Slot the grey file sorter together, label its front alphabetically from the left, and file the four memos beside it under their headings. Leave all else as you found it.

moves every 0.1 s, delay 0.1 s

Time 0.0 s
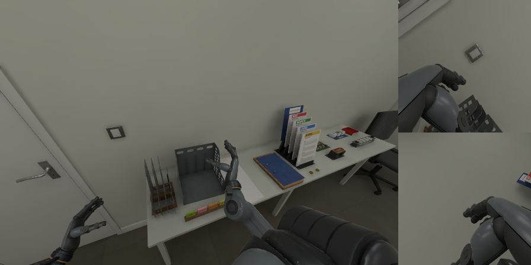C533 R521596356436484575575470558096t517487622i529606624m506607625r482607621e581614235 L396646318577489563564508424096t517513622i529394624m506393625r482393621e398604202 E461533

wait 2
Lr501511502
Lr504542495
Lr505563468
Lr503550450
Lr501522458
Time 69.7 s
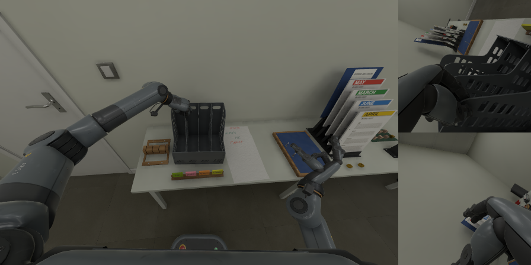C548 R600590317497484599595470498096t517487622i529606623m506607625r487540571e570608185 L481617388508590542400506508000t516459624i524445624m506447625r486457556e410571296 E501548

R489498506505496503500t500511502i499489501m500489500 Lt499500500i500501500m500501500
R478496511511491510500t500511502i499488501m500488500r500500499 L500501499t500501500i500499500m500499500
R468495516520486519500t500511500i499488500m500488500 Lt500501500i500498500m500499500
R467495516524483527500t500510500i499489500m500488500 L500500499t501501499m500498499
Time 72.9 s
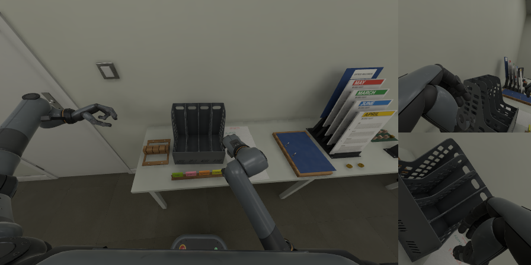C548 R533629335508595529468475591022t517527624i525566624m506567624r487540567e569623223 L400602358580557484456539419022t516473623i525434624m506434625r487460566e385572268 E501548

R467528483478515531500e499500500
R466532487483511525500e502499499
R468537495492505515500e501500497
R472541501499500508500
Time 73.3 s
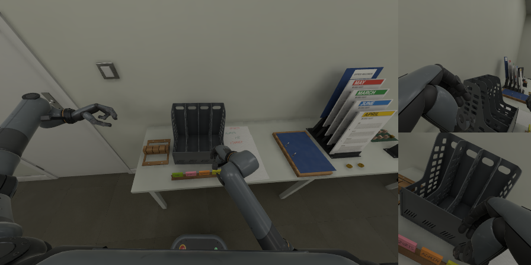C548 R518642328471596503493494600022t517527624i525566624m506567624r487540567e570623224 L400602358580557484456539419022t516473623i525434624m506434625r487460566e385572268 E501548

R475542503502498505500e496500499
R482536503e499500501
R492524501
R499512500
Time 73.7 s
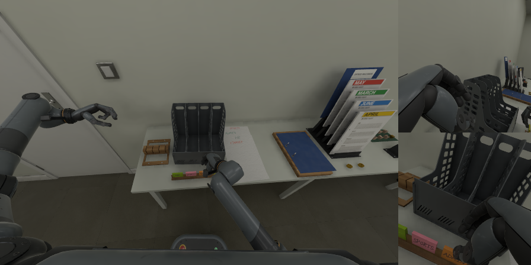C548 R508658329466594504492493599022t517527624i525566624m506567624r487540567e569623224 L401602358580557484456539419022t516473623i525434624m506434625r487460566e385572268 E501548

R501505500
hold
hold
hold
R501509499t500506500i500496500m500496500
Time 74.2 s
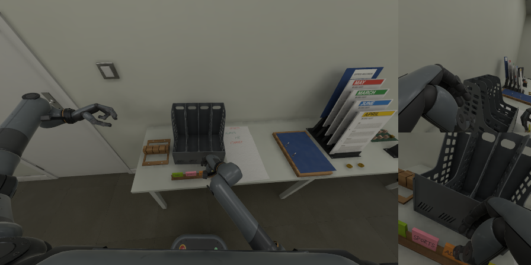C548 R508660329466594504492493599022t517527624i525566624m506567624r487540567e568623223 L400602358580557484456539419022t516473623i525434624m506434625r487460566e385572268 E501548

R502518499
R502521499i500495500m500496500
R501518500t500504500i500495500m500496500
R500512500t500504500i500495500m500496500
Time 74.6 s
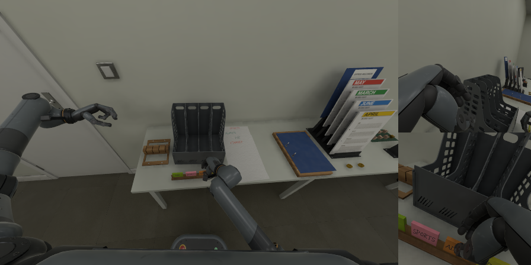C548 R509666329466594504492492599013t517533624i525562625m506563624r487540567e568623223 L401602358580557484456539419022t516473623i525434624m506434625r487460566e385572268 E501548

R500507500t500504500i500495500m500496500
Rt500504500i500495500m500496500
Rt499500500i500498500m500496500
Ri500500499m500495500
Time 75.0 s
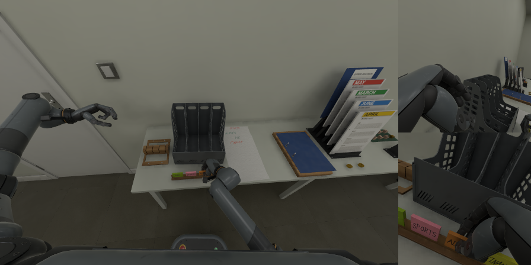C548 R509670329466594504492492599005t517536624i524557625m506558624r487540567e568623223 L401602358580557484456539419022t516473623i525434624m506434625r487460566e385572268 E501548

Rt500507498i500496499m500498499 L500500500
Rt502520493i499490497m500494496r500500498
Rt504530487i499484494m500489493r500500497
R500496499t505532484i499483492m500486492r500500497
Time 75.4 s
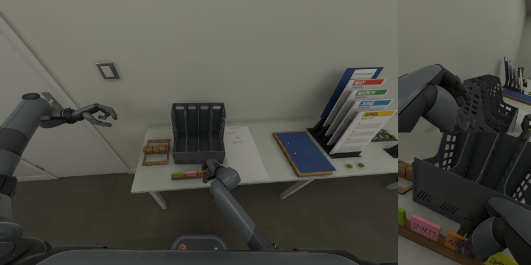C548 R509670329466594504492492599002t517537624i524556625m506556624r487540566e568623223 L400602358580557484456539419022t516473623i525434624m506434625r487460566e385572268 E501548

R500490500t505531485i499483492r500500497
R500482500r500500497
R499475501r500500497
R489467502500500499500r500500497e503501511
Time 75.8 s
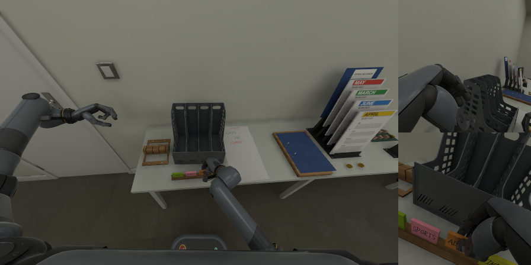C548 R509666329466594504492492599001t516539623i524556625m506556624r487540562e568623222 L400602358580557484456539419022t516473623i525434624m506434625r487460566e385572268 E501548

R476461504500501498500e501502522
R466461506500503497500r500501497e499501534
R459465508500503496500e498499546
R455472513501503496500e495496556
